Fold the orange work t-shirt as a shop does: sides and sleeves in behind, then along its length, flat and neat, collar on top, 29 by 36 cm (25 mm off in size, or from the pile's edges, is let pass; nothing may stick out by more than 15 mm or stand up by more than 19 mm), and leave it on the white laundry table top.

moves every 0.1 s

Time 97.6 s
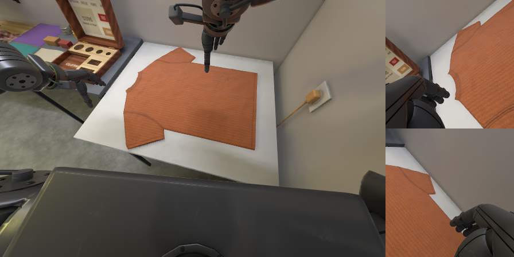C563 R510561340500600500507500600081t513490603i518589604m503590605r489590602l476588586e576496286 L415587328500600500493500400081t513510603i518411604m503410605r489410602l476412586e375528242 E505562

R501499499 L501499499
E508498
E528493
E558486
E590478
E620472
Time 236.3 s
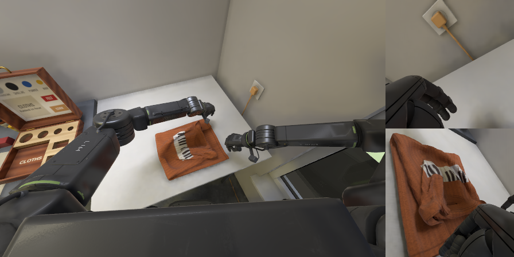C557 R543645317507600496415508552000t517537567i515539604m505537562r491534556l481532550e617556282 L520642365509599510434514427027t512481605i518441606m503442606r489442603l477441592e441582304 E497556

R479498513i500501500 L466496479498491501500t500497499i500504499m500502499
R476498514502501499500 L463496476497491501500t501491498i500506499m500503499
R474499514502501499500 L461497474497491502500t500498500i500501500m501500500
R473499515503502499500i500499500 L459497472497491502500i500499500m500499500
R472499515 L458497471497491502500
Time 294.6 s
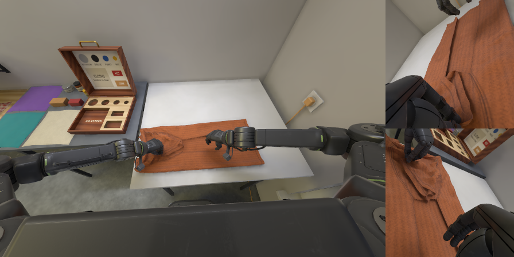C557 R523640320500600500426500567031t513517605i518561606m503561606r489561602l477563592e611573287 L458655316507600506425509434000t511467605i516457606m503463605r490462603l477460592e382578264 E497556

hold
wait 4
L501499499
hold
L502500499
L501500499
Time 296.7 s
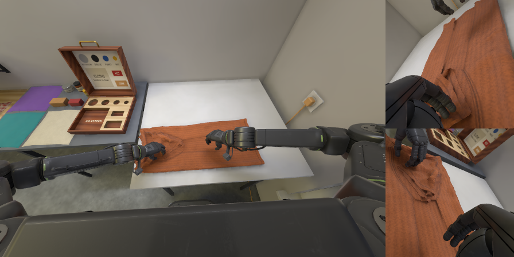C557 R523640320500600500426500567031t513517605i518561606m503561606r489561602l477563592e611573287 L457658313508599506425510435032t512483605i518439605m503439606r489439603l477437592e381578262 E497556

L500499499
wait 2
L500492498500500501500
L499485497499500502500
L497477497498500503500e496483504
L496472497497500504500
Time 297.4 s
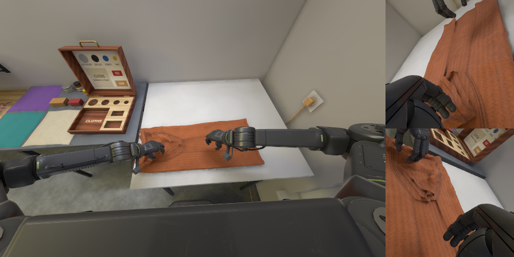C557 R523640320500600500426500567031t513517605i518561606m503561606r489561602l477563592e611573287 L456653313506600505424508435032t512483605i518439605m503439606r489439603l477437592e380576262 E497556

L493469499497499504500
L490467500497498503500
L487469503498498502500
L486470505498498502500
L486475507498498502500
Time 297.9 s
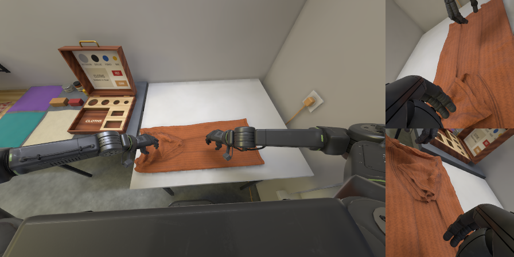C557 R523640320500600500426500567031t513517605i518561606m503561606r489561602l477563592e611573287 L451639314501600502426502433032t512483605i518439605m503439606r489439603l477437592e377566260 E497556

L487479507499498502500
L491487505499498501500
hold
hold
hold
hold
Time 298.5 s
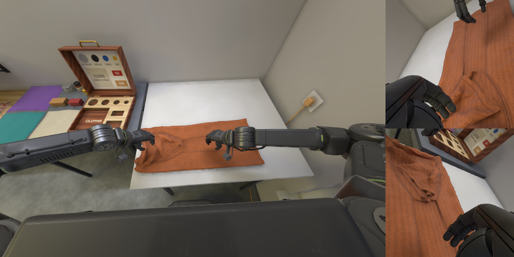C557 R523640320500600500426500567031t513517605i518561606m503561606r489561602l477563592e611573287 L448635315500600500427500431032t512483605i518439605m503439606r489439603l477437592e376563258 E497556

R502500499500498500500t500497500i500503500m500503500r500504500l500504500 L507501504t500503500i500497500m500497500r500496500l500496500
R503501499500497500500 L514502510
R505502499500496500500t500497500 L521504516t500503500i500497500
R505503499500495500500 L525504520500499500500
R506503499500495500500 L528505523
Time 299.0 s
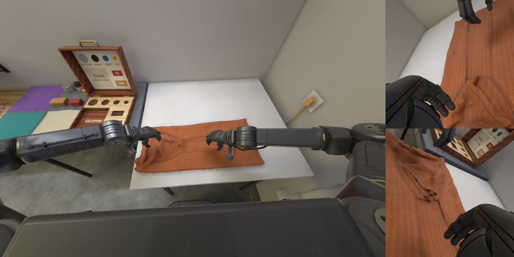C557 R525641319500600500422500563037t513514605i518564606m503564606r489565602l477566592e611572286 L455637321500600500428500431038t512486605i518435605m503436606r489435603l477433592e379566265 E497556

R507503499500494500500 L531505525e522509536
R508504499500493500500 L534506527501499500500
R508504499500493500500 L536506529
R508505498500492500500 L538507531501498500500
R508505498500492500500 L539507532
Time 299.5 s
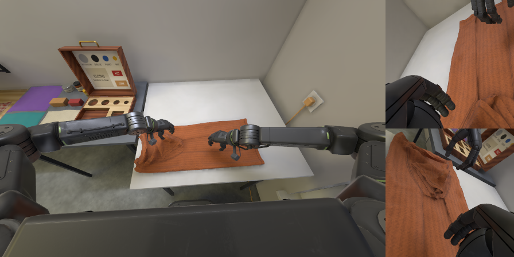C557 R528643319500600500416500555037t513514605i518564606m503564606r489565602l477566592e613570285 L469640334500600500429500430038t512486605i518435605m503436606r489435603l477433592e390571281 E497556

R508505498500492500500 L541507532
R508504499500492500500 L541507533501499500500
R508504499500492500500 L541508534
R508504499500492499500 L541508534501498500500e546508529
R508505498500492499500e499488506 L541507534
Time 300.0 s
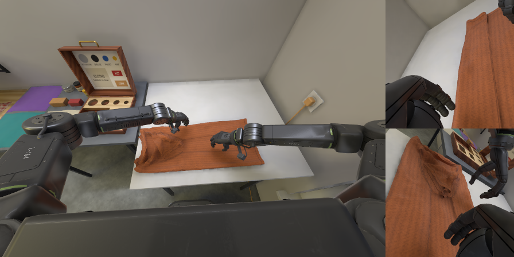C557 R531645319500600500410500544037t513514605i518564606m503564606r489565602l477566592e614567285 L487644349500600500430500428038t512486605i518435605m503436606r489435603l477433592e407576295 E497556

R508505498500492500500e497486508 L541507533501498500500
R507504498500492500500e495481512 L539507532
R506504499500492500500e493477515 L537506531
R506504499500492500500e488474519 L535506529501499500500
R506504499500493500500e486471521 L533505528
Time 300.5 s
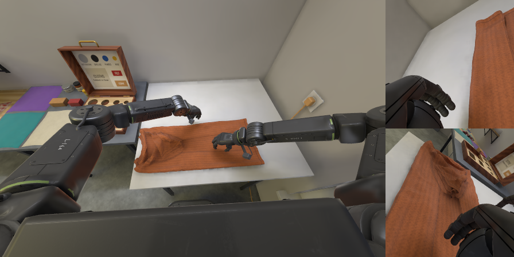C557 R534648319500600500406500533037t513514605i518564606m503564606r489565602l477566592e611559290 L503647363499600500431499427038t512486605i518435605m503436606r489435603l477433592e428578304 E497556

R506503499500494500500e484472521 L530506526501498500500
R506503499500495499500e484476519 L527505523
R505502498500496499500 L523504520
R503502497501496499500 L519503516
L512502510
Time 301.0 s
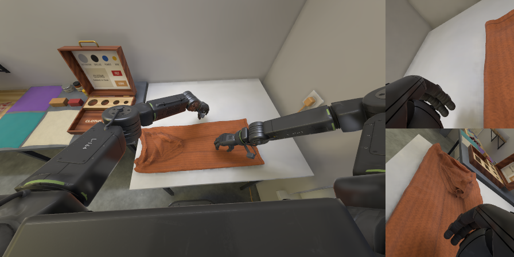C557 R537649319500600501403500526037t513514605i518564606m503564606r489565602l477566592e606551295 L514649373499600500432499426038t512486605i518435605m503436606r489435603l477433592e448580305 E497556

hold
hold
hold
hold
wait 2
L498498498
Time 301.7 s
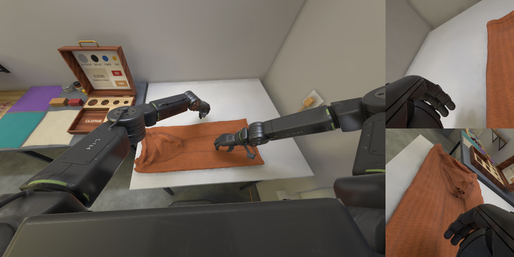C557 R537649319500600501403500525037t513514605i518564606m503564606r489565602l477566592e606550296 L515649374499600500432500426038t512486605i518435605m503436606r489435603l477433592e451580305 E497556

hold
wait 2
L499499498
hold
hold
B501498495
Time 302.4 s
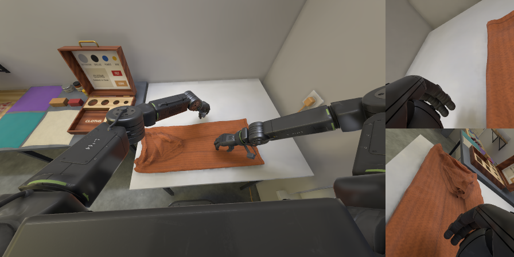C557 R537649319500600501403500526037t513514605i518564606m503564606r489565602l477566592e606550296 L515649374499600500432500426038t512486605i518435605m503436606r489435603l477433592e450580305 E497556

B503492482
B505483465
B507475449
B508470439
B508469437
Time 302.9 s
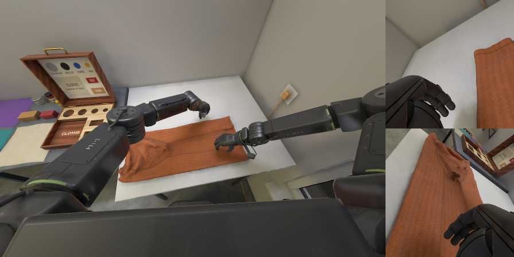C557 R537649319500600501403500526037t513514605i518564606m503564606r489565602l477566592e607550296 L515649373500600500432500426038t512486605i518435605m503436606r489435603l477433592e451580305 E497556

B508471443
B507478454
B504486470
hold
R495499498
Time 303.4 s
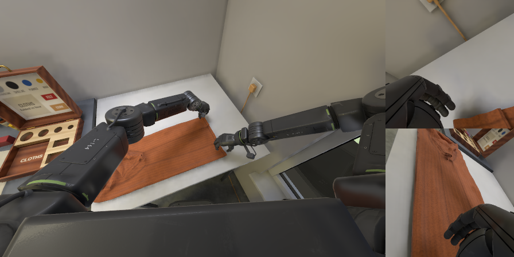C557 R536649318500600501403500526037t513514605i518564606m503564606r489565602l477566592e605551295 L513649373499600500432500426038t512486605i518435605m503436606r489435603l477433592e448580305 E497556

hold
hold
hold
hold
hold
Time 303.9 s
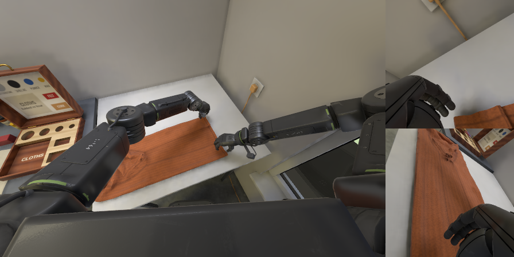C557 R537649319500600501403500525037t513514605i518564606m503564606r489565602l477566592e606551296 L515649373499600500432500426038t512486605i518435605m503436606r489435603l477433592e450580305 E497556

hold
R498502499 L498502498
R498506499 L498506498
R498510500 L498510497
R497513500 L497512497
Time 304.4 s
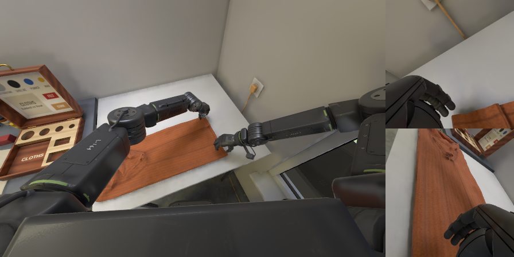C557 R537651319500600501403500526037t513514605i518564606m503564606r489565602l477566592e606552296 L515651373499600500432500426038t512486605i518435605m503436606r489435603l477433592e451581305 E497556

R496514500 L496513497500499500500
R496515500e489508510 L496515497
R497515500500499500500e488508510 L496515497500499499500
R497515500499499500500 L497514497
R497512501 L497512497
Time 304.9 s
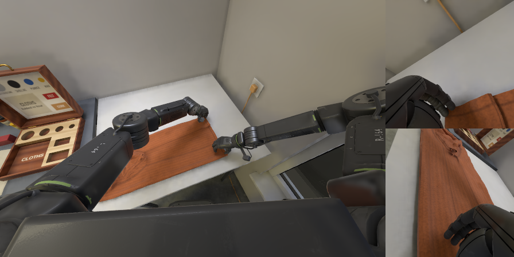C557 R536658319500600500403500525037t513514605i518564606m503564606r489565602l477566592e603557299 L513658373500600500433500426038t512486605i518435605m503436606r489435603l477433592e453585303 E497556

R497510501 L498509498
R498506500 L498505498
hold
hold
L499499498
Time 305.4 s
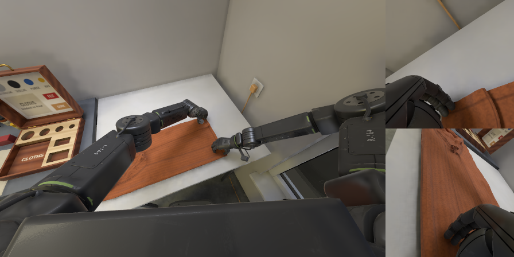C557 R535661320500600500403500525037t513514605i518564606m503564606r489565602l477566592e601559300 L513661373500600500433500426038t512486605i518435605m503436606r489435603l477433592e455587302 E497556

hold
hold
hold
hold
R498499499
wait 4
R498500499 L499500498
R499501499 L499501498
R499502499 L499502498
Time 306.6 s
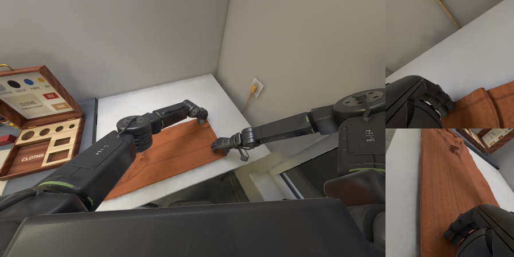C557 R535661320500600500403500525037t513514605i518564606m503564606r489565602l477566592e601559300 L513661373500600500433500426038t512486605i518435605m503436606r489435603l477433592e455587302 E497556

R499502499 L499502498
R499503499 L499502498
L499503498
R499502498 L499503498
hold
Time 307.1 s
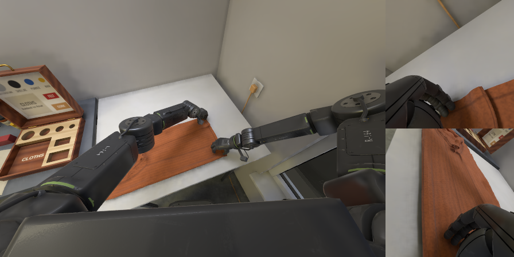C557 R535662320500600500403500525037t513514605i518564606m503564605r489565602l477566592e601560300 L513662373500600500433501426038t512486605i518435605m503436605r489435603l477433592e457588302 E497556

Rm500501500 Lm500499500
Lt501500500
hold
Rt500499500i500501499
Lm500498500
Rm500501500
Lt501499500
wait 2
R499501500i500500501
Li500500501
hold
R500501499t500499500 Lm500498501
Lt502499500
R500502499 Lm500499501
Li500499500
Ri501501500
Lt501499500
hold
Li500499499
Rt500498501
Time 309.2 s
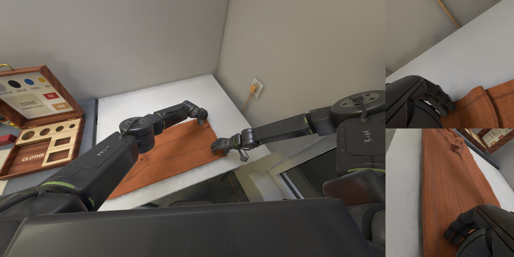C557 R535662320500600500403500525038t513514604i518565605m503565605r489565602l477566592e601561300 L513662373501600501433501426039t513486604i518435605m503435605r489435603l477433592e457588302 E497556

Rt500502501i500497500m500498501r500497500l500497500 Lt500497500i500504500m500503500r500503500l500502500
Rt500504500i500495500m500495500r500495500l500494500 Lt500495500m500505500r500506500l500504500
Rt500506500i500495500 Lm500505500
Ri500494500m500495500r500495500l500495500 Lt500495500i500505500m500505500r500506500l500504500
Rt500505500i500494500m500495500r500495500l500495500 Lt500495500i500505500m500505500r500506500l500504500
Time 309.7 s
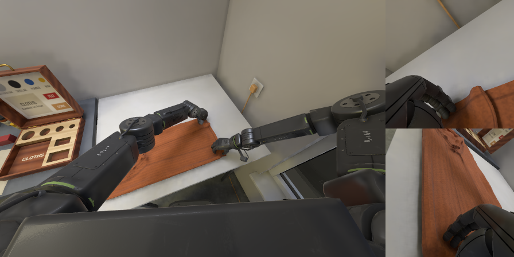C557 R535662320500600500403500525029t513518605i518560606m503560605r489559602l476560592e601561300 L513662373500600501433501426031t513483605i518440605m503440605r489442603l477438592e457588302 E497556

Rt500506500i500494500m500495500r500495500l500495500 Li500505500m500505500r500506500l500504500
Rt500506500i500493500m500495500r500495500l501495500 Lt500495500i500506500m500505500r500506500l500505500
Rt500506500i500493500m500495500r500495500l501495500 Lt500495500i500506500m500505500r500506500l500505500
Rt500506499i500493499m500495500r500495500l500495500 Lt500494500i500506500m500505500r500506500l500505500
Rt500507499i500492499m500494500r500495500l500495500 Lt500494500i500506500m500506500r500506499l500506500
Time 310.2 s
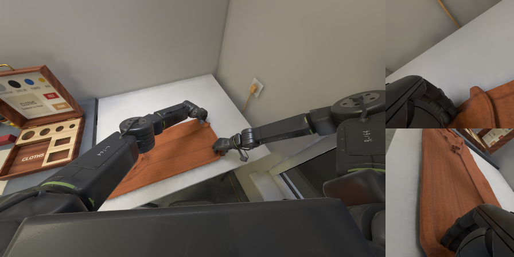C557 R535662320500600500403500525016t512524605i518552606m503553606r489552602l477552592e601561300 L513662373500600500433501426020t513479605i518446606m503447605r489451603l477445592e457588302 E497556

R500501499t500507499i500492499m500494499r500495500l500495500 Lt500493500i500507500m500506500r500506499l500506500
Rm500494500r500495500l500495500 Lt499492499i500507499m500506499r500506500l500506500
R500502499t501505500i499493500m500494500r500495500l500495500 Lt499491499i500508499m500506500r500505500l501506500
Rt501505500i499494500m500495500r500495500l500495500 L498502498t500490499i500507500m500505500r500505500l501506500
Rt500505500i500493499m500494500r500495500l500495500 Lt500496499i500506500m500505500r500505500l500506500
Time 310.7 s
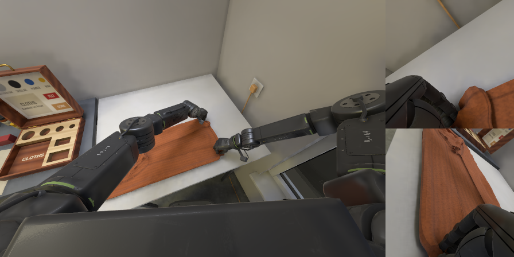C557 R535662320500600500403500525004t512529605i518545606m503546606r489544602l476544592e601561300 L513662373500600500433501426007t513474606i518454606m503455606r489459602l477455592e457587302 E497556

Rt500507500i500493498m500494500r500494500l500495500 Li500507499m500506500l500506500
R500502500m500493499r500495500 Li500508498m500506500
Rt501505499i500497499m500497499 Lt500494499i500504499m500501499
Rt502512496i499495498m500495498 Lt500486497i499505498m500502498
Rt502519493i499491496m501494497 Lt501479494i499508497m500503497
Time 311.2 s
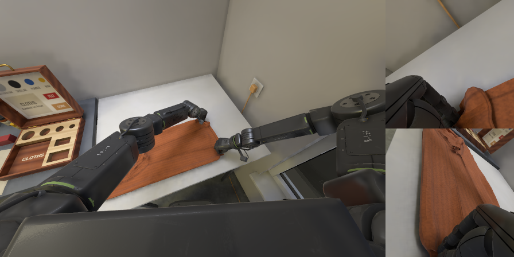C557 R535662320500600500403500525000t512534605i518539604m503542606r489539603l476540592e601561300 L513662373500600500433500426002t513473605i518458605m503459605r489462602l477460592e457588302 E497556

R499501499t503522491i498490495m501493497 Lt502476491i499510495m501505497
L499502498t502478492
R500501499 Lt502477492i498511495m501505498
R500502499i496494497
Rt502513494 Li495510496
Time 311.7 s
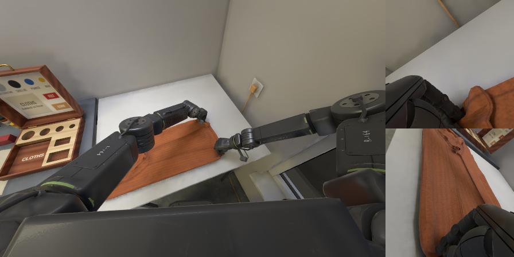C557 R535662320500600500403500525000t512542603i520537604m504541605r489539602l476540592e601561300 L513662373500600500433500425000t514472605i522460605m504458605r489460603l477460592e457587302 E497556

Lm500506497
Lt501477491
L499503498i498511495
R500502499 Lm500506497
hold
L498502498
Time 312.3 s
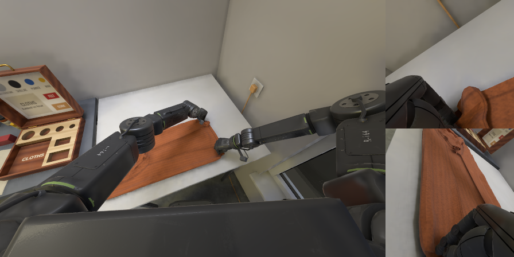C557 R535662321500600500403500525000t512542603i520537604m504541605r489539602l476540592e601561300 L513662373500600500433500426000t512472605i514459605m504459605r489462603l477460592e457588302 E497556

hold
hold
L499502499
hold
hold
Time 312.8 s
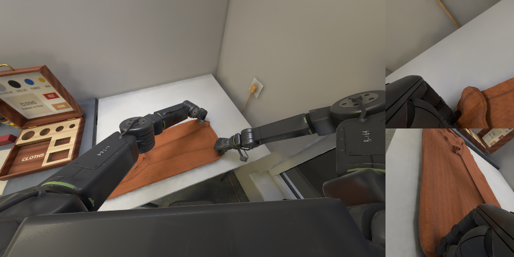C557 R535662320500600500403500525000t512542603i520537604m504541605r489538602l476540592e601561300 L513662373500600500433500426000t512472605i514459605m504459605r489462603l477460592e457588302 E497556

hold
hold
R500499498 L498499498
R500495498 L498495498
R499490498500501500500 L497491498
R498486498 L497486499
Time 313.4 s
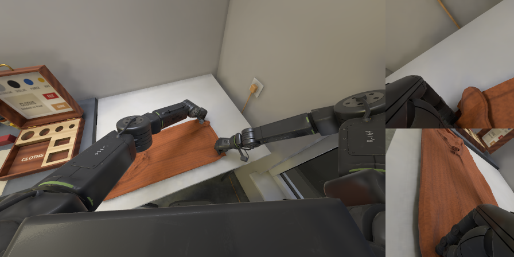C557 R535661320500600500403500525000t512542603i520537604m504541606r489539602l476540592e602560299 L513661373500600500433500426000t512471605i514459605m504459605r489462603l477460592e455587302 E497556

R498483497500501500500 L497482498
R498482497500501500500 L497481498
R498481497500501500500 L497481497
R497481498500501500500 L497481498
R498482497500501500500t500495502i497503501m500501500r500501500e500485501 L497481498
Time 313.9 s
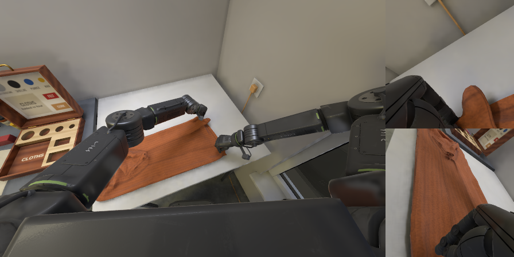C557 R534653319500600500404500527000t512542603i520537604m504541606r489539602l476540592e604555298 L512653373500600500433500426000t512471605i514459605m504459605r489462603l477460592e449583304 E497556

R498483497i497504502r500504500l500504500 L497482499
R498485497500501500500t500495501 L498485498
R498488498i499502501 L498488498
R499493498i500502501m499500500r500501500 L498492498
Rt501498500i501501500 L499495499
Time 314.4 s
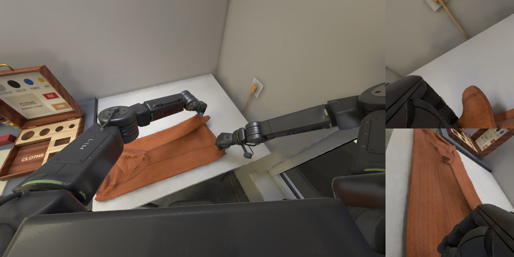C557 R534648319500600500404500528000t511540603i518541605m503542606r489542602l476544592e605550297 L511648373500600500433500426000t512471605i514459605m504459605r489462603l477460592e445580305 E497556

Rt501499500
R499499499t501498500
Rt500498500
Ri501503501
Rt500499500
hold
Ri501502501
R499499499 L499500498
Rt499499500i501502501e498499502 L499504498e502503501
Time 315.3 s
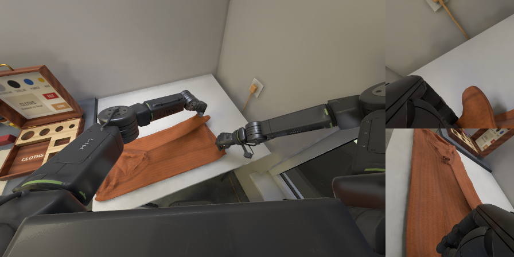C557 R534647319500600500404500528000t511539602i520540605m502541606r489542602l476544592e605550297 L511648373500600500433500426000t512471605i514459605m504459605r489462603l477460592e445580305 E497556

Re499500501 L499509498e502509501
R499499499e501503498 L499514499e502515501
R499499499e503506496 L499518499e502519500
Rt499499500i501502501e504508495 L499519498e502521500
Re503508495 L499519498e501521500
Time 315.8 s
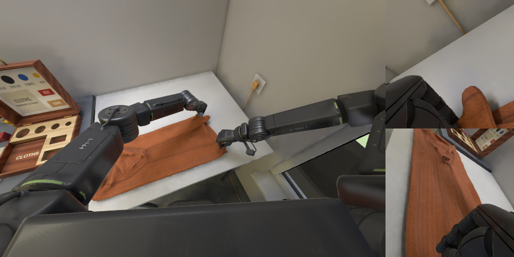C557 R534640319500600500404500528000t511539602i520541605m502541606r489542602l476544592e606545295 L512648373500600500433500426000t512471605i514459605m504459605r489462603l477460592e445579305 E497556

R498500498e502507496 L499516498e501518500
R498501498e500506498 L499512499e502514500
Re498502500 L499506499e502508500
R498500498
hold
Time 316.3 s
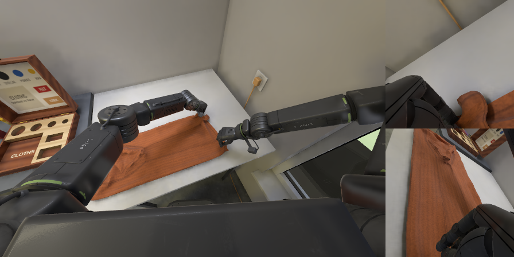C557 R534636319500600500404500528000t511539602i521542606m502541606r489542602l476544592e607542294 L511647373500600500433500426000t512471605i514459605m504459605r489462603l477460592e445580305 E497556

hold
hold
R499502497501506500500i500499500 L500500499
R500504496501511501500t498494501i500503501m499505501r500504500l500504501 L502501499
R503506496502518502500t498483502i500512502m498515502r500511501l499510501 L504502500
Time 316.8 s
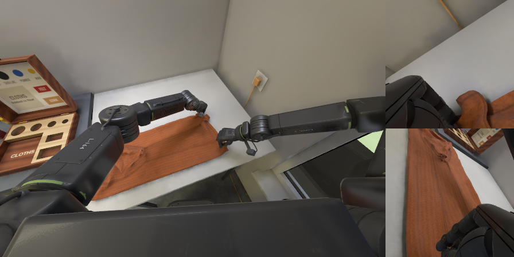C557 R533637318499600500406499535000t511537602i521543606m502544606r489544602l476546592e611547291 L512648373500600500433500426000t512471605i514459605m504459605r489462603l477460592e446580305 E497556

R504507496502521503500t498474501i499522501m498523502r500519500l499517501 L505503500
R504508496503523503500t500478501i499521500m500519500r501515500l501517499 L504504501
R503508496503523504500t501487500i499511498m501511498l501512499 L504504501
R503507497503521503500i499506498m502504498r500507500l501507499 L503503501
R503506498502518503500t501499500i499502499 L503502500
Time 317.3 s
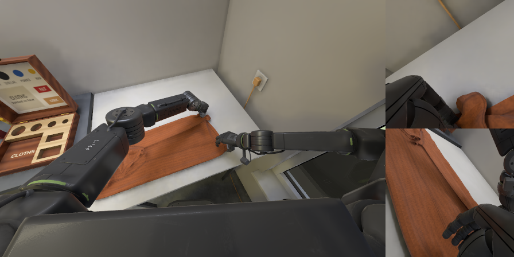C557 R535640317496600504422494563039t510513603i519564606m502565606r490563603l476566592e618563280 L514650374500600500433500426000t512472605i514459605m504459605r489462603l477460592e450581305 E497556

R501503498502512502500t501500501
Rt501501501
Rt501501501i499500500
Rt501501500
Rt502501500m501499500
hold
Rt501500500 Lt503480493i502510496m499503498r500498500l499498500
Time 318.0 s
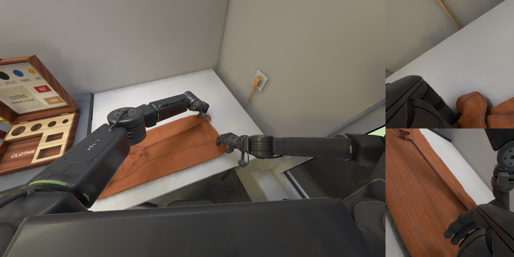C557 R535641317494600506428492569039t512514604i518565606m503565606r489565603l476566592e619566278 L515650374500600500433500426000t512472605i514459605m504459605r489462603l477460592e451581305 E497556

Lt502494497i503498500m499493500r499490501l497489501
Lt501509499i503482501m499481500r499480501l498480501
Lt501515499i501478500m500478500r499479500l500479500
Lt500517500i501478499r500485499
Lt500514499i500489499r501492499l501493499
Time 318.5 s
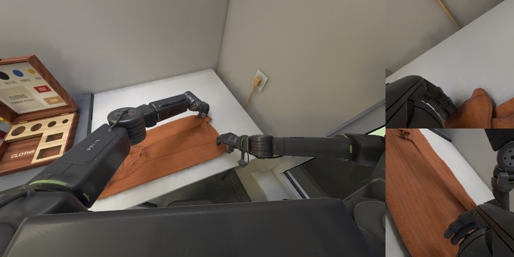C557 R535641317494600506428492568038t513514604i518565606m504565606r489565603l476566592e619566277 L515650374500600500433500426032t513482604i518439605m503438605r488440603l475438593e451581305 E497556

Lt500510499r501495499l502495499
hold
Li500501500
Lt500499501
Lt500496501
